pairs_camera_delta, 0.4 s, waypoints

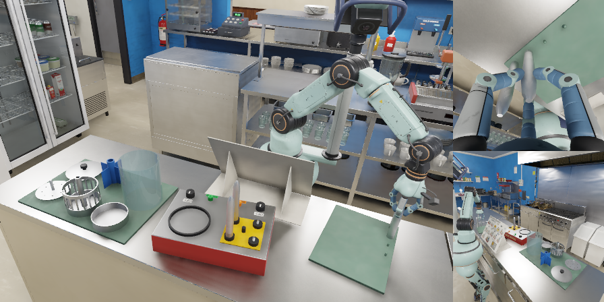R 604 211 1107, -3 86 50, -98 -13 15, 18, tips 0 -16 146, 14 8 146, -16 9 146. Base. Camera 852, 3 -86 -50

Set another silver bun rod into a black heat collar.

position x=-6 y=-28 z=-18 rotation rx=+0.1 ry=-2.6 rz=-1.5 grip=-15 thumb thumb_x=+0 thumb_y=+19 thumb_z=-10 index index_x=-24 index_y=-14 index_z=-16 middle middle_x=+24 middle_y=-14 middle_z=-16 | base forward=+0 left=+0 turn_left=+0.0
